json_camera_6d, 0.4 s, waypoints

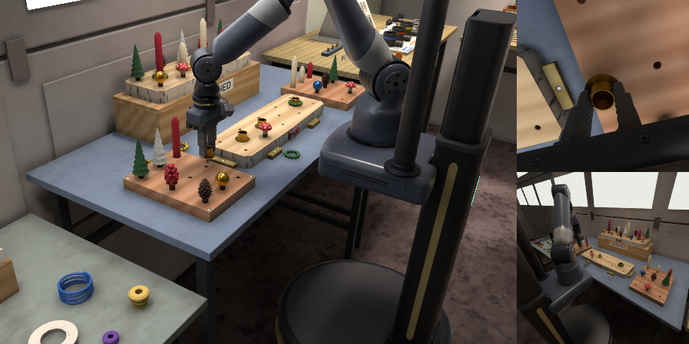R -133 -61 1313, -3 87 49, -52 41 -75, 26. Base. Camera 680, 4 -87 -49
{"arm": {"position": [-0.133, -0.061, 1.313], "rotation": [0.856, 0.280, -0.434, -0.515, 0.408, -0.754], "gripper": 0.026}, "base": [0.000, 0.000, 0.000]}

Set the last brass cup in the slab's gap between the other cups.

{"arm": {"position": [-0.092, -0.120, 1.360], "rotation": [0.857, 0.277, -0.434, -0.514, 0.406, -0.756], "gripper": 0.001}, "base": [0.000, 0.000, 0.000]}
